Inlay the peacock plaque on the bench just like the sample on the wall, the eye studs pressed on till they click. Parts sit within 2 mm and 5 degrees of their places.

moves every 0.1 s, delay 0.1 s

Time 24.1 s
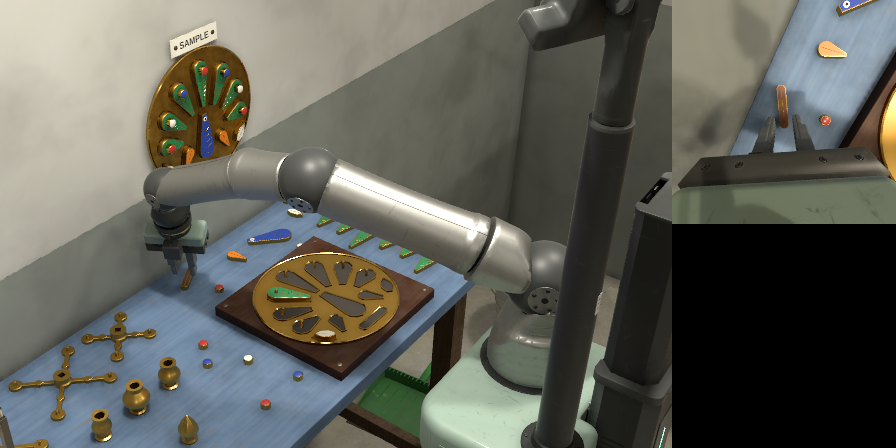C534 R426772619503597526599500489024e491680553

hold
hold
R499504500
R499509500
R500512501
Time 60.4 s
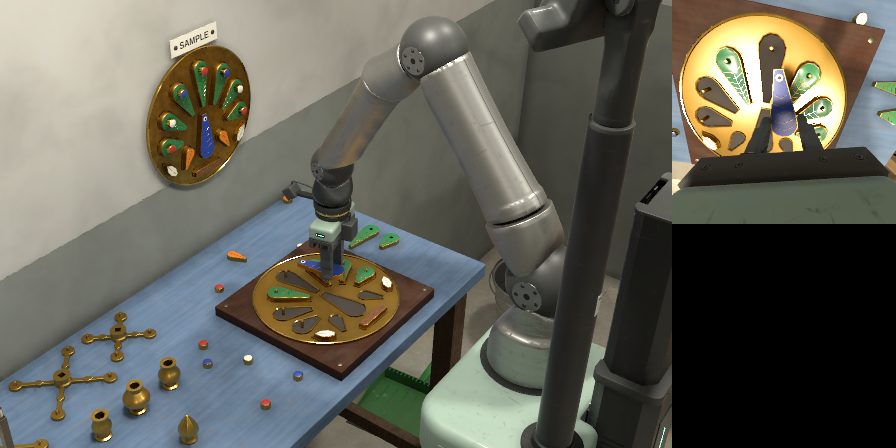C534 R500765607500600500543500590038e536633567

R516511469500513499500
R509510483500507500500
R504507493
hold
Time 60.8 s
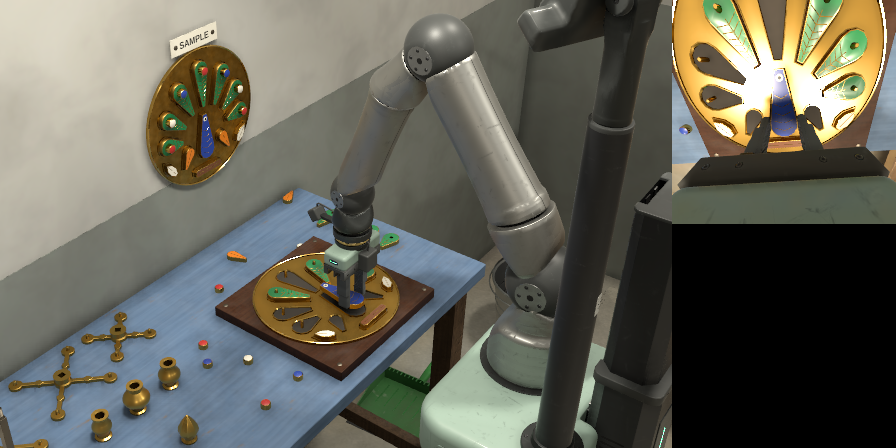C534 R508769593500600500561500579038e537631561

hold
hold
R500501500
R500502500
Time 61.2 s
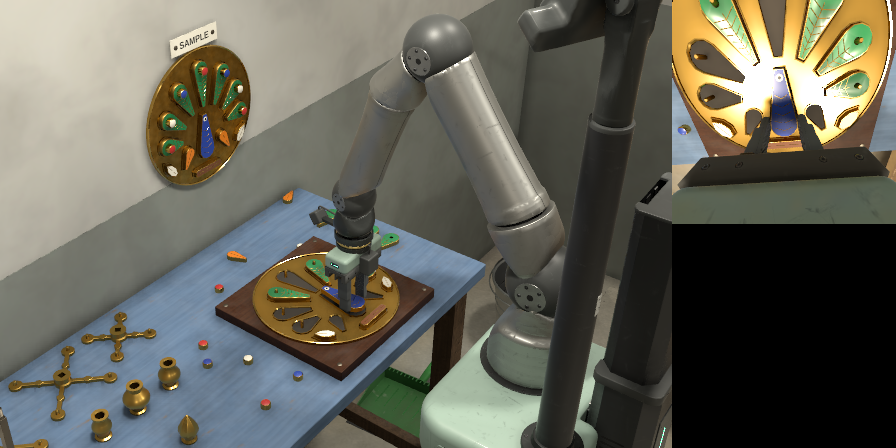C534 R508770592500600500561500579038e536631562

R500503500
R500504500
R500504500
R500502500
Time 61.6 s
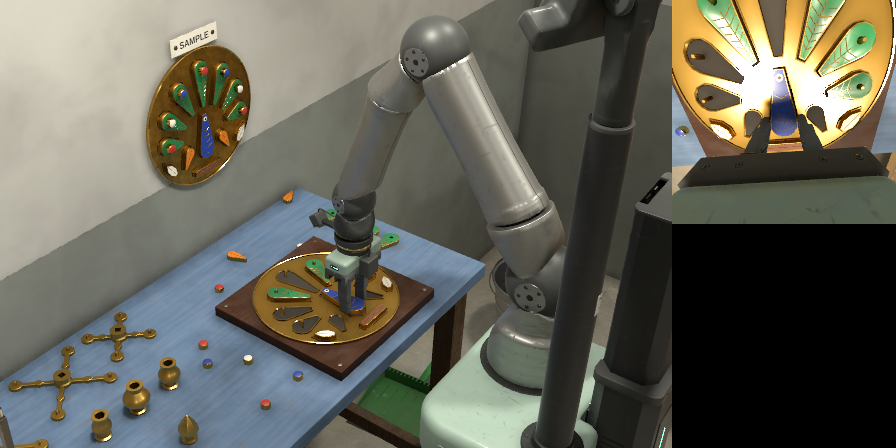C534 R508772592500600500561500579038e535632563

R500501501500501501510
R500501500500501501506
R500500500500500500500
hold
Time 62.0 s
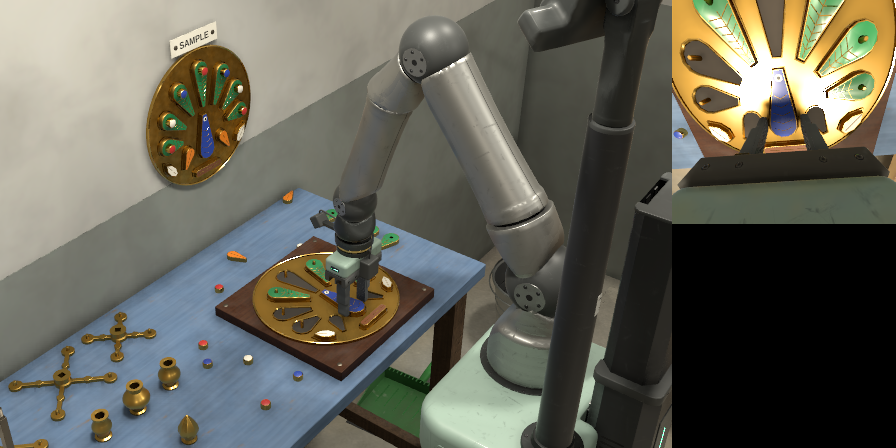C534 R508773593499600500562500579044e535632563

R500500500
hold
hold
R500494500
R501487502500501500500
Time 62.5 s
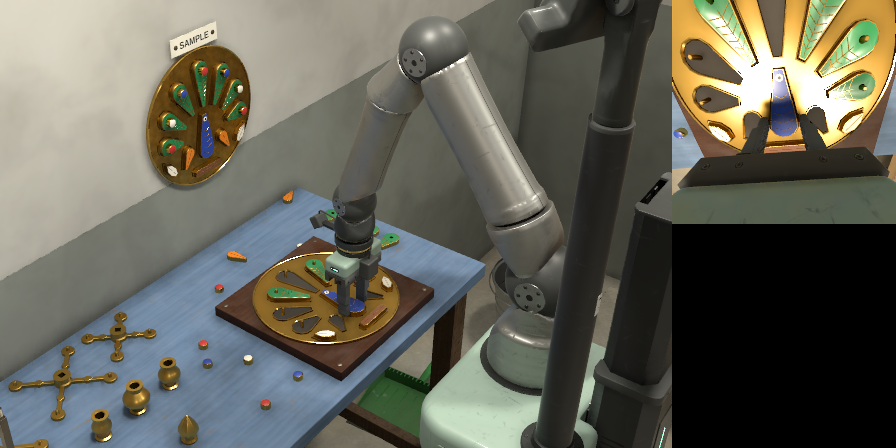C534 R508772592500600500561500579044e535632563

R504481510500507500500
R507479521500515500500e509492492
R511483536500525500500e504498501
R515490548500534500500
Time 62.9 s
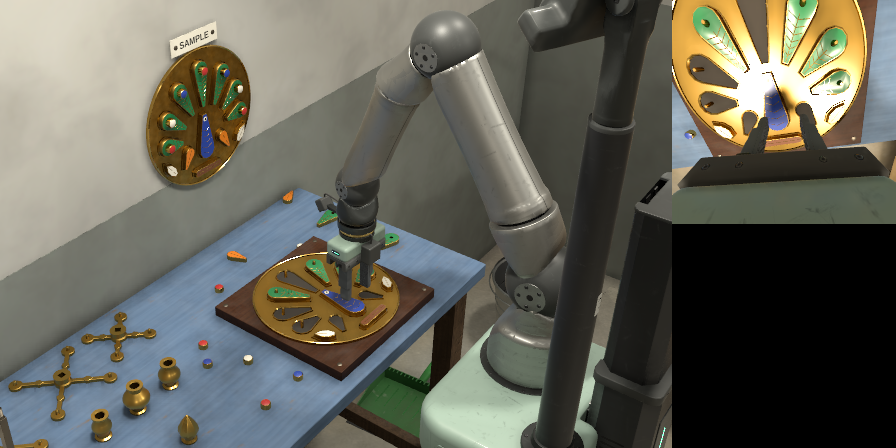C534 R510765597500600500570500571044e539629560

R519497557500540500500
R520499560500542500497
R520501560500542499500
R520503560500542500500
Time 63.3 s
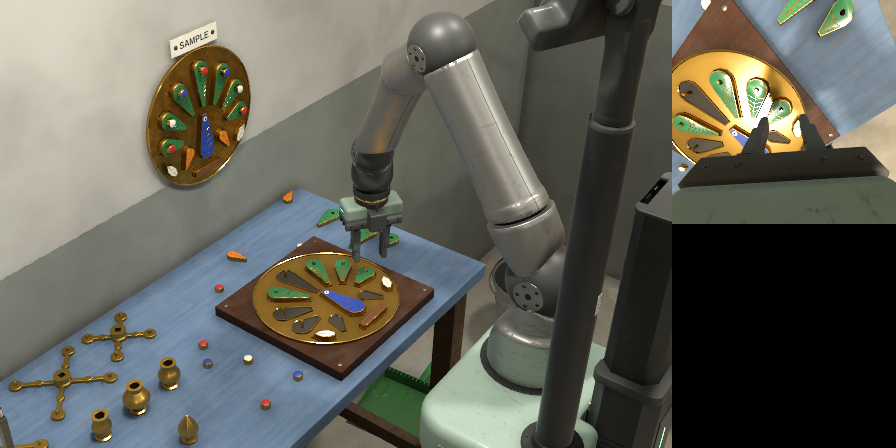C534 R518762621500600500598500521041e538633568

R519509559501542500500
R518514556501540500500
R514517545500532500500
R511517533500523500500
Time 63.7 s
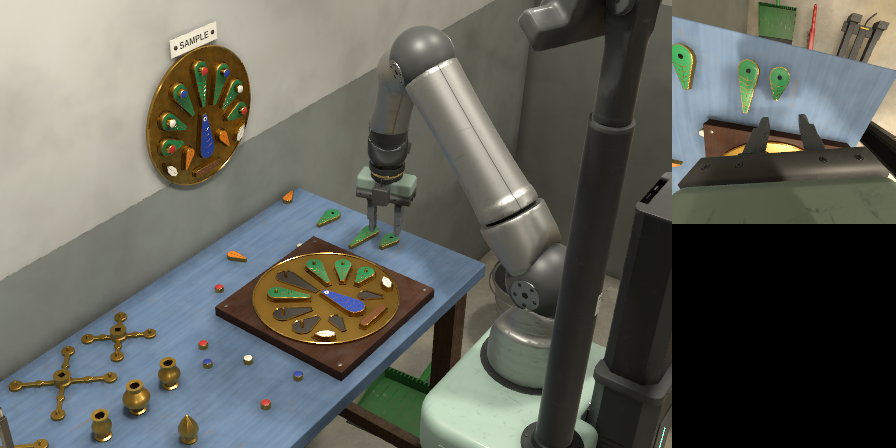C534 R526766647500600500591500458041e532644582

R506514519501513500500
R502510507
hold
R500501500500500500500
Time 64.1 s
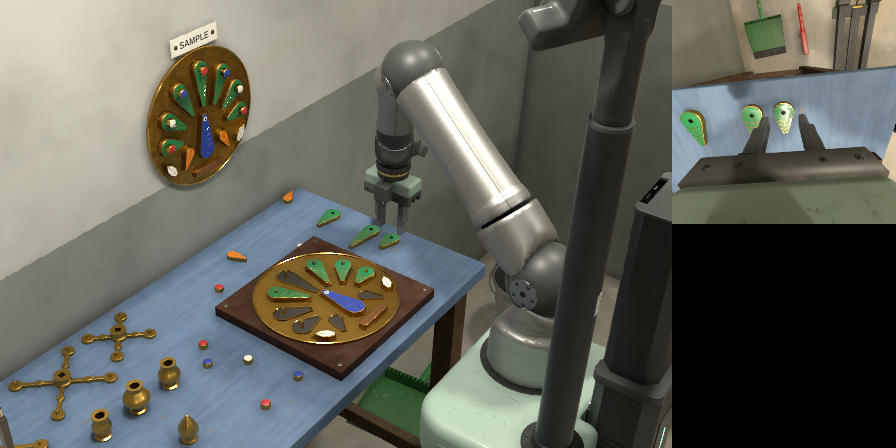C534 R530772656500600500579500438041e530652590

hold
hold
R500505500
R499509500
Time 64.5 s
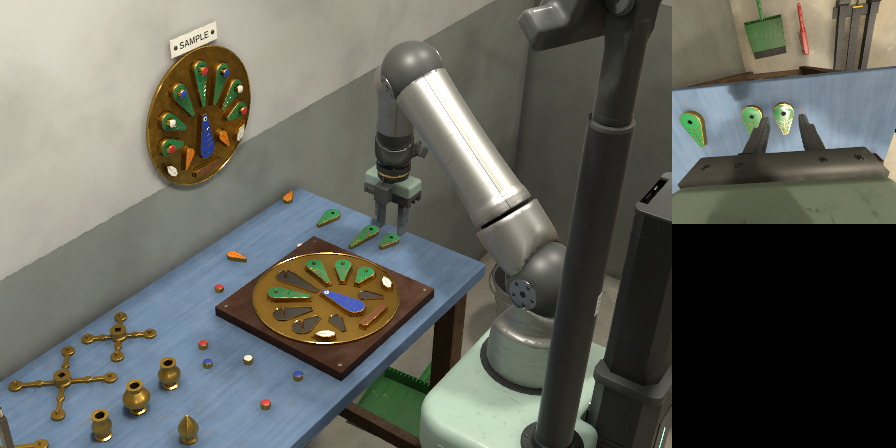C534 R530772657500600500579500438041e530653590

R499512500
R500512500
R500509500
R500506500
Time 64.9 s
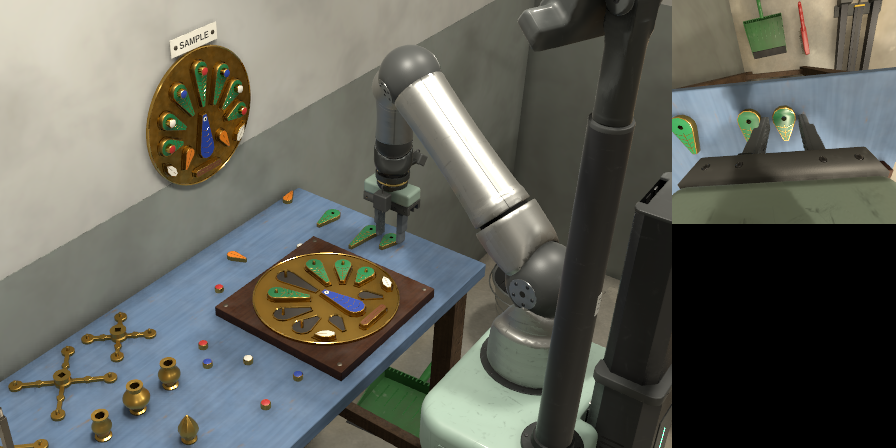C534 R529778656500600500579500438041e530655592

hold
R500501500500500500460
hold
hold
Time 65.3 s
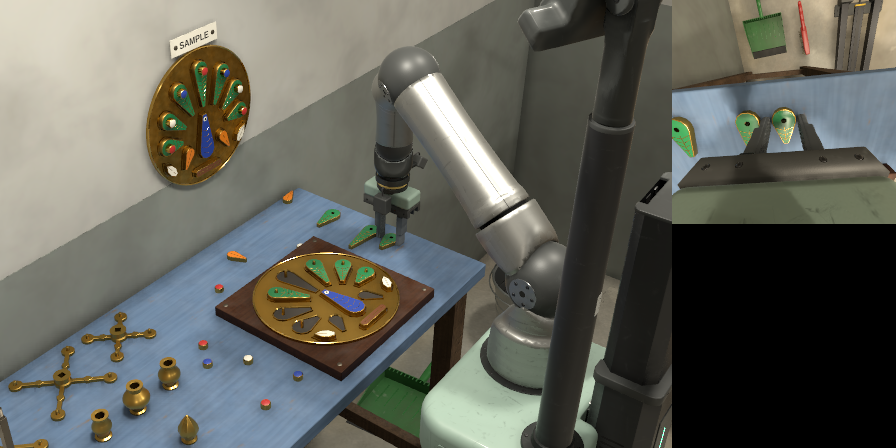C534 R529779656500600500579500438033e529656592

hold
R500499500
R500494500
R500487500500499500500
R498479496500496500500
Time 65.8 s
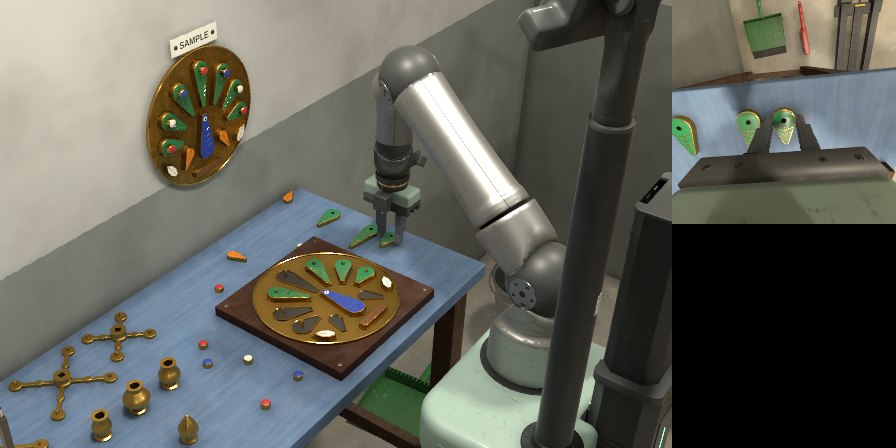C534 R529777656500600500579500439033e530656592

R495473491500490500500
R490473482500480500500
R485479473500470500500
R481489466500462500500
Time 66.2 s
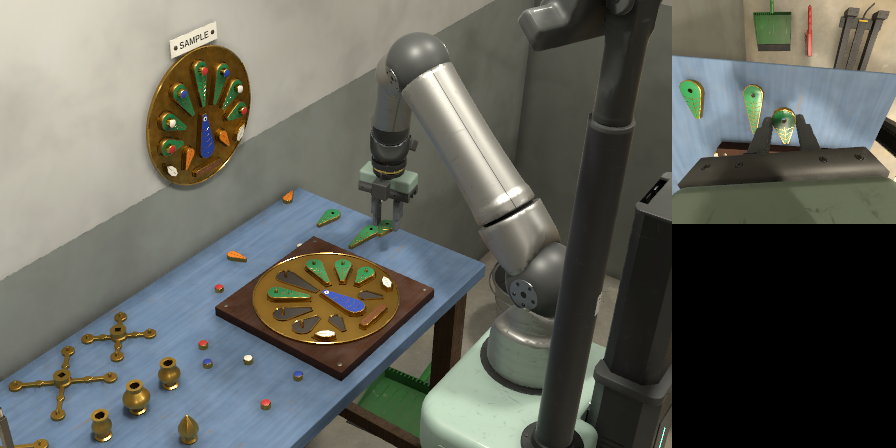C534 R526766650500600500591500458033e532647585

R479496463500459500500
R478499462500458500500
R478500462499457500500
R478500461499457499500
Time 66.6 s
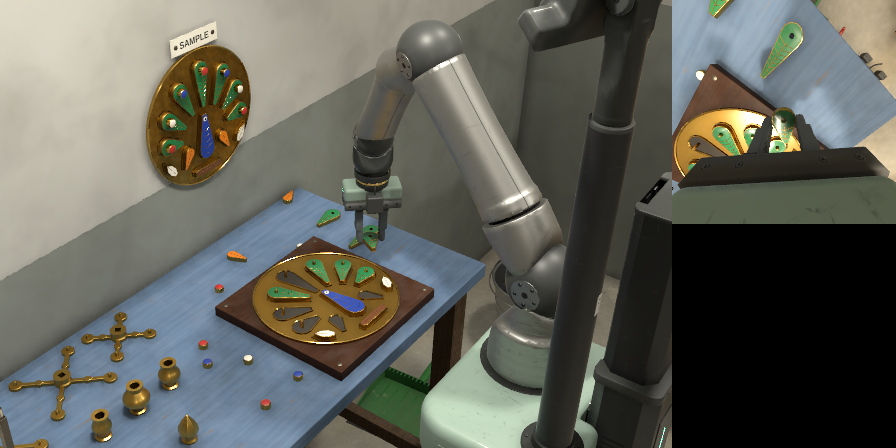C534 R517764634500600500598500521033e535639577

R478500461500458500500
R478499462500458500500
R479499462500457500500
R478500461499457500500
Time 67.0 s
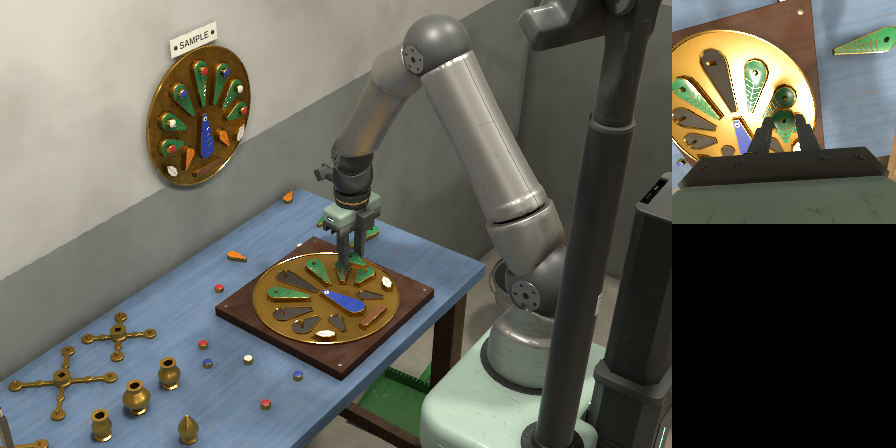C534 R507764617500600500564500577033e537635571

R478500462499458500500
R478500462500458500500
R479500462500457500500
R479500462500458500500e496498489
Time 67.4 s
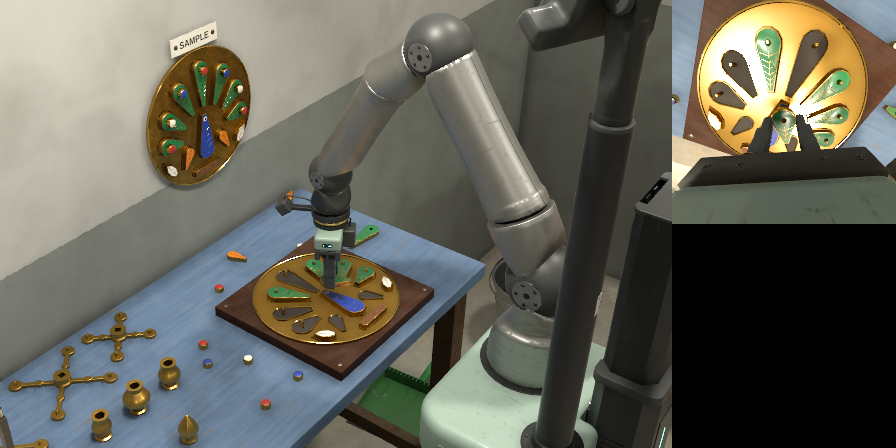C534 R497764600500600500503500600033e537632566

R478499463500459500500e495499489
R480500465499462500500e495500493
R484501470499467500500
R489504480500477500500
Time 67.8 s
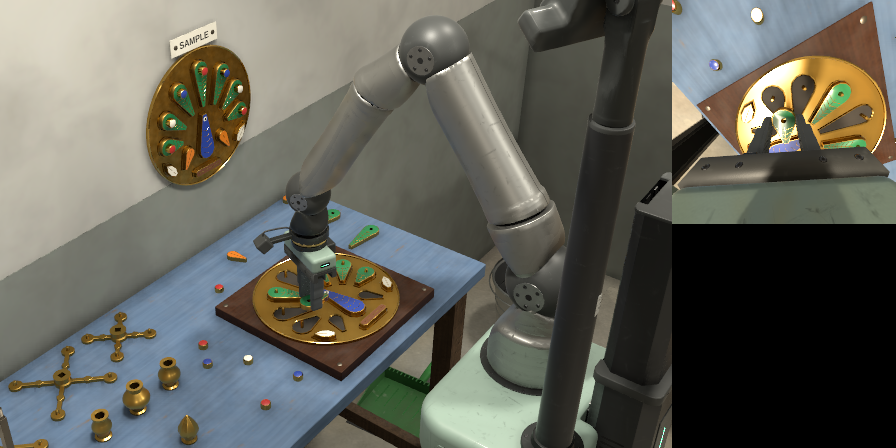C534 R488764584500600500445500584033e535632562

R494506488500488500500
R497506495500495501500
R499504499
R501502501500500500500
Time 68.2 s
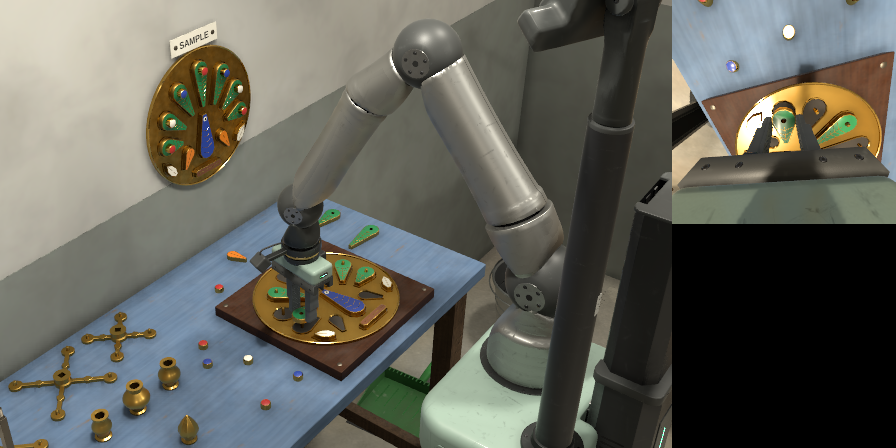C534 R485767579500600500431500573033e533633562

R500501501
hold
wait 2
R500501500
R500503500500501501500
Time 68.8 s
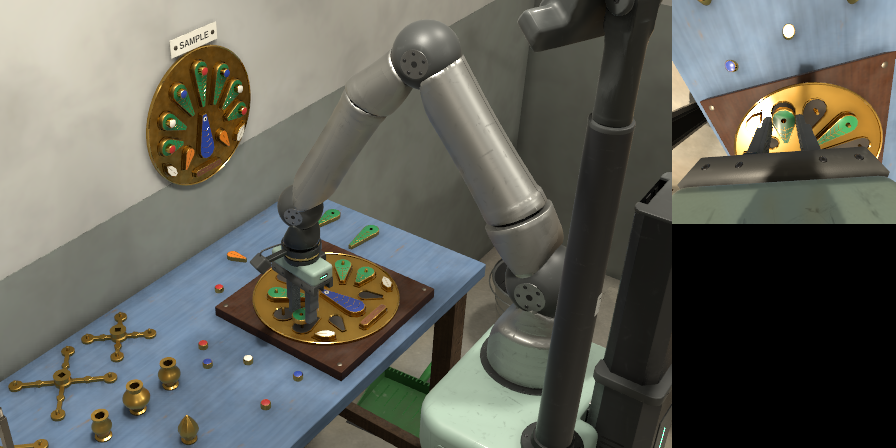C534 R485767580500600500431500573033e532633562

R500504500
R501505500
R500505500
R500505500
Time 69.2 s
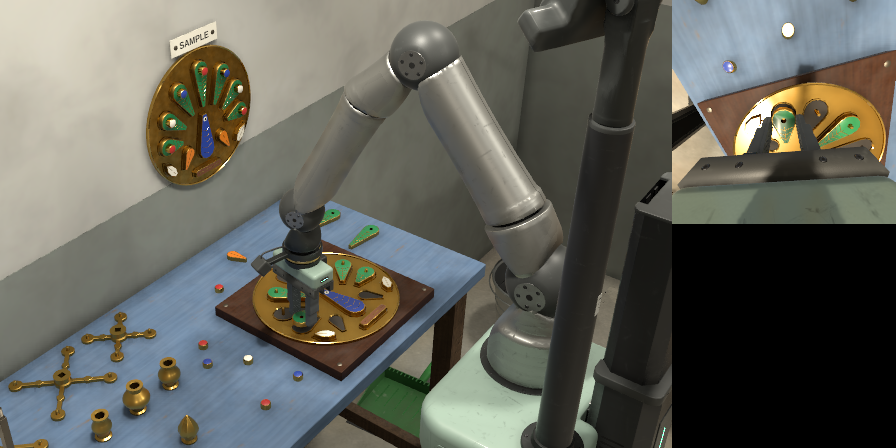C534 R486769580499600500432499573033e532634563

R500505500
R500505500
R500504500
R500504500501500500510
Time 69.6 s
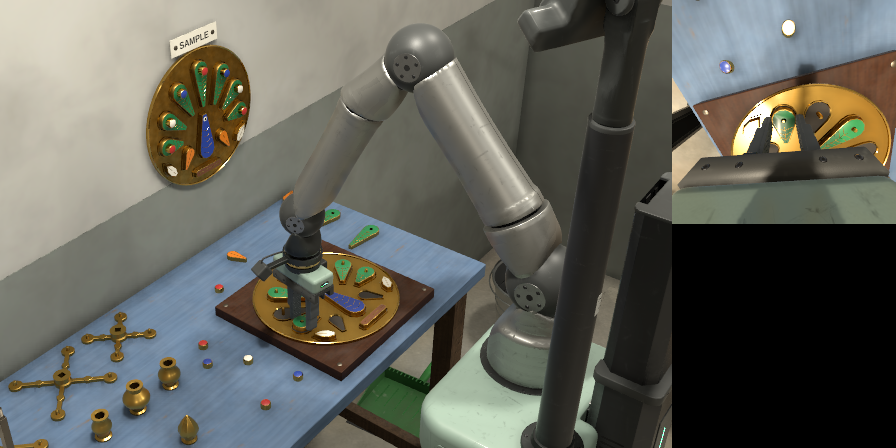C534 R486772580499600500432499573033e530635563

R500502500501500500506
R500501500500500500500
R500500500
hold
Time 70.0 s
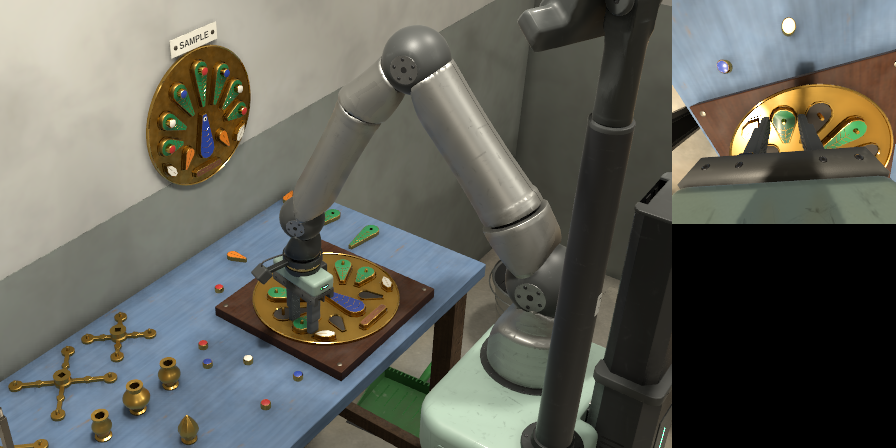C534 R486773580499600501432499573039e529636563

hold
hold
R500494500
R499487501
R497481505500503500500
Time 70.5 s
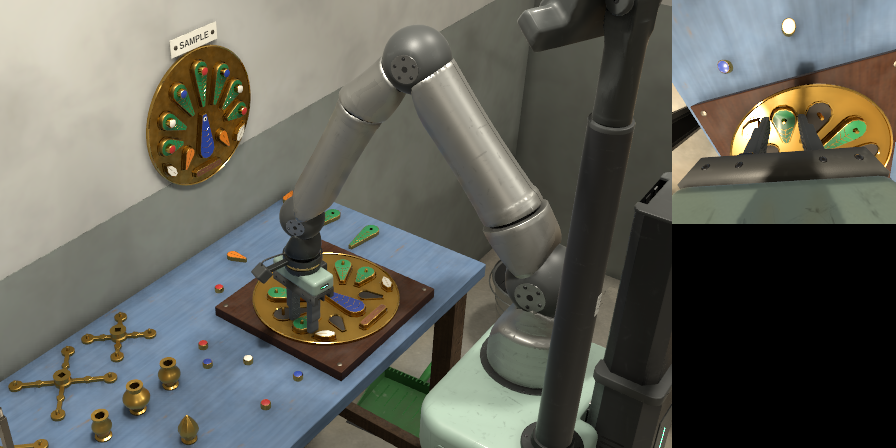C534 R486772580499600501432499573039e530635563

R493479512500507500500
R486483524500513501500
R479490536500520501497
R473497544500525501500
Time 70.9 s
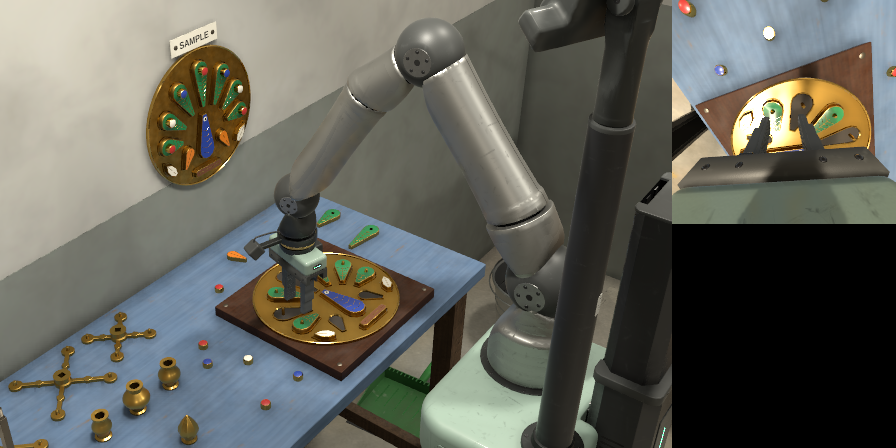C534 R482763585498600501441498581039e533633563

R470500549500528502500
R469500551500529503500
R470500551500529503496
R470501551500529502500
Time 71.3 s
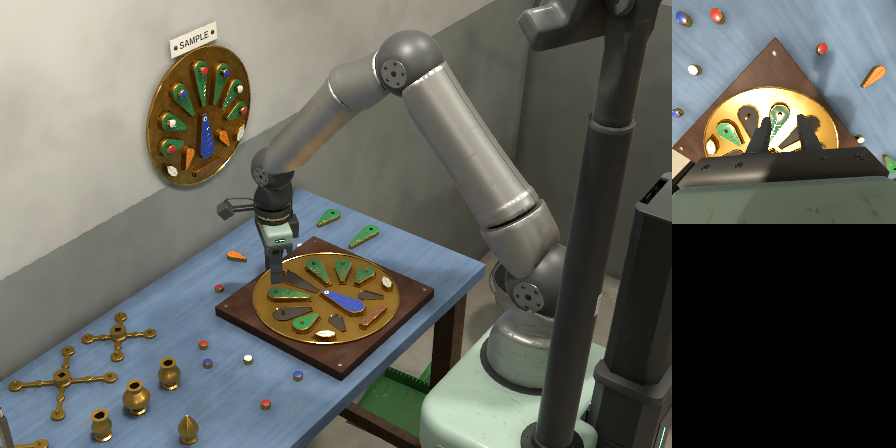C534 R469762606496600502478498598036e526641570

R469503551500529502500
R469508550500528503500
R472513547500526503500
R477517538500522503500
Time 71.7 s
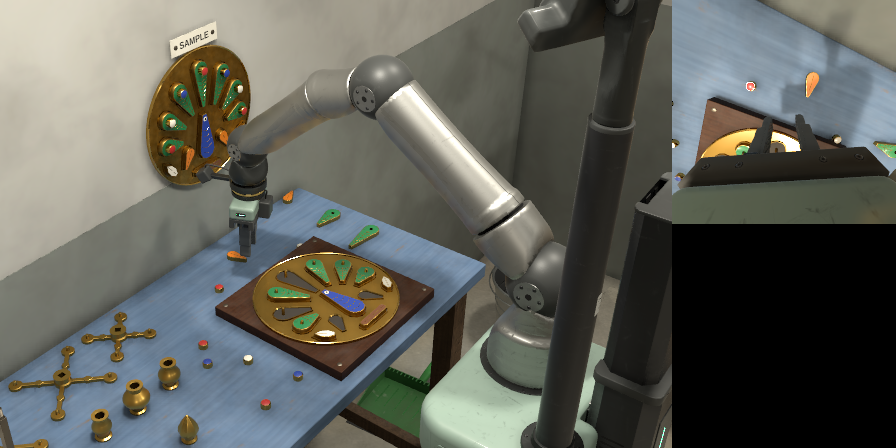C534 R456764629494600503523499597032e517656578

R483518528500516502500
R491514515500509501500
R497510506
R499505501
